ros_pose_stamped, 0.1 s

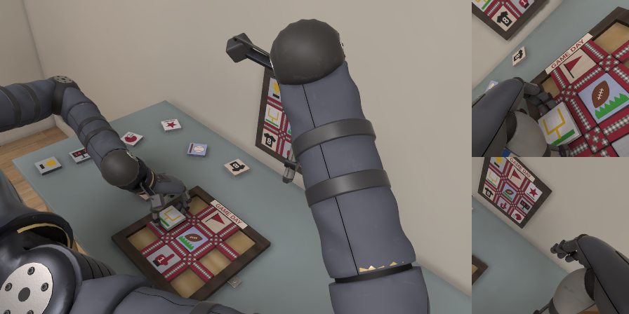R 437 -312 377, 0 0 -100, 100 0 0, 96, tips 15 -12 123, 21 106 124, 4 106 125, -13 107 122, -28 104 102. L 417 -4 35, 0 2 -100, -99 13 0, 53, tips 16 -9 125, 24 -78 125, 6 -77 126, -10 -41 61, -21 -40 55. Camera 9 -491 721, 63 47 -62, 64 -77 7
right_pose: {position: {x: 0.4366, y: -0.3122, z: 0.3768}, orientation: {x: -0.707, y: -0.707, z: 0.000, w: 0.000}}
right_gripper: {position: 0.0960}
right_thumb: {thumb_x: 0.0150, thumb_y: -0.0121, thumb_z: 0.1231}
right_index: {index_x: 0.0211, index_y: 0.1057, index_z: 0.1242}
right_middle: {middle_x: 0.0040, middle_y: 0.1063, middle_z: 0.1253}
right_ring: {ring_x: -0.0125, ring_y: 0.1067, ring_z: 0.1216}
right_little: {little_x: -0.0281, little_y: 0.1044, little_z: 0.1022}
left_pose: {position: {x: 0.4174, y: -0.0041, z: 0.0348}, orientation: {x: -0.661, y: 0.750, z: 0.008, w: 0.006}}
left_gripper: {position: 0.0530}
left_thumb: {thumb_x: 0.0156, thumb_y: -0.0093, thumb_z: 0.1247}
left_index: {index_x: 0.0236, index_y: -0.0777, index_z: 0.1253}
left_middle: {middle_x: 0.0062, middle_y: -0.0768, middle_z: 0.1256}
left_ring: {ring_x: -0.0099, ring_y: -0.0412, ring_z: 0.0610}
left_little: {little_x: -0.0214, little_y: -0.0403, little_z: 0.0551}

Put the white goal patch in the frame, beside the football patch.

right_pose: {position: {x: 0.4367, y: -0.3123, z: 0.3768}, orientation: {x: -0.707, y: -0.707, z: 0.000, w: 0.000}}
right_thumb: {thumb_x: 0.0149, thumb_y: -0.0120, thumb_z: 0.1231}
left_pose: {position: {x: 0.4175, y: -0.0041, z: 0.0327}, orientation: {x: -0.661, y: 0.750, z: 0.010, w: 0.007}}
left_gripper: {position: 0.0385}
left_thumb: {thumb_x: 0.0147, thumb_y: -0.0143, thumb_z: 0.1247}
left_index: {index_x: 0.0233, index_y: -0.0759, index_z: 0.1250}
left_middle: {middle_x: 0.0062, middle_y: -0.0741, middle_z: 0.1251}
left_ring: {ring_x: -0.0100, ring_y: -0.0409, ring_z: 0.0616}
left_little: {little_x: -0.0211, little_y: -0.0403, little_z: 0.0550}
